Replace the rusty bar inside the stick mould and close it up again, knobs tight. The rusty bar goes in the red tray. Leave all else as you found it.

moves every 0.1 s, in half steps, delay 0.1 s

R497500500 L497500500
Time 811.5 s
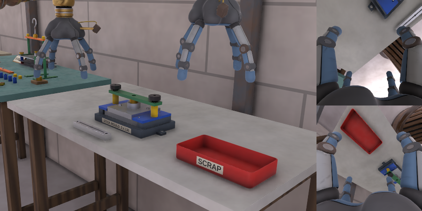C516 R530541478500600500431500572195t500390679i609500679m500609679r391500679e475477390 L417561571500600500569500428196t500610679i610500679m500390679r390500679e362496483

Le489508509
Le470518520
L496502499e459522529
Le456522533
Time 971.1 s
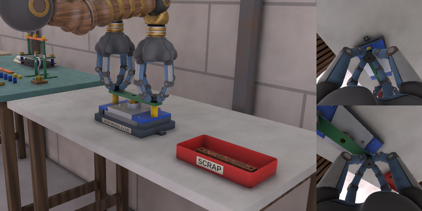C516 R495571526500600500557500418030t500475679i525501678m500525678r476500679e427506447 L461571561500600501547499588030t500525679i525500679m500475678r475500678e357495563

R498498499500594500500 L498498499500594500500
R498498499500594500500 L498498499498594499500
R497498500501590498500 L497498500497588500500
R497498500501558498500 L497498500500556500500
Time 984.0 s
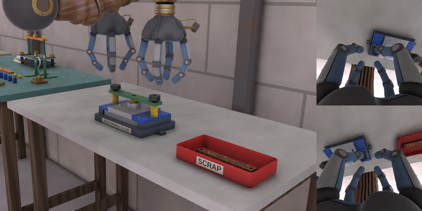C516 R503555520500600500472500404053t500464679i536499679m500536679r464500679e430505448 L455555570501600501598499519054t500537679i537500679m500463679r463500678e352483586

R569496449 L449496574
R561496453 L456498564
R545498466 L467498545e472476532
R528498478 L478500526499500502500e489468536
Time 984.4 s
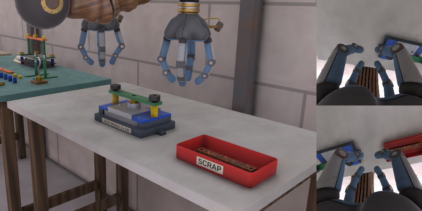C516 R518554509499600500472500404053t500464679i536499679m500536679r464500679e436504448 L445554586501600501598499519054t500537679i537500679m500463679r463500679e341479594

R511500488 L489500515e497480520
Le502494507
hold
hold
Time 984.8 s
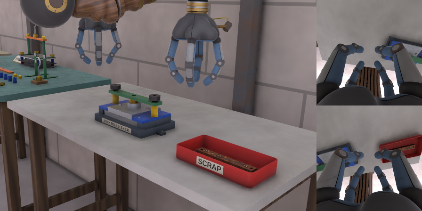C516 R522553506499600500472500404053t500464679i536499679m500536679r464500679e438503449 L442554590500600500598500519054t500537679i537500679m500463679r463500679e339475599

hold
hold
R498502499
R498504499 L500502497
hold
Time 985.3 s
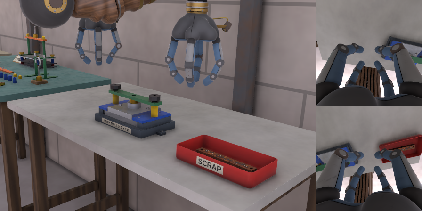C516 R522554507500600500472500404053t500464679i536499679m500536679r464500679e438503449 L442554590500600500598500519054t500537679i537500679m500463679r463500679e339475599

hold
hold
L498500499
hold
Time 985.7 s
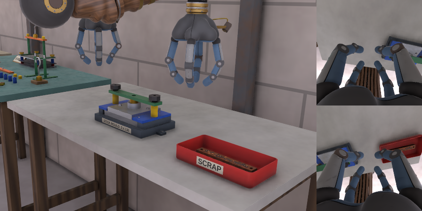C516 R522554507500600500472500404053t500464679i536499679m500536679r464500679e438503449 L442554589500600500598500519054t500537679i537500679m500463679r463500679e339475599

hold
hold
hold
hold
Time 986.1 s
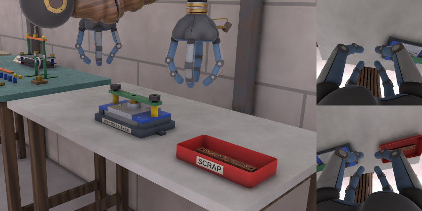C516 R522554507500600500472500404053t500464679i536499679m500536679r464500679e438503449 L442554589500600500598500519054t500537679i537500679m500463679r463500679e339475599

done
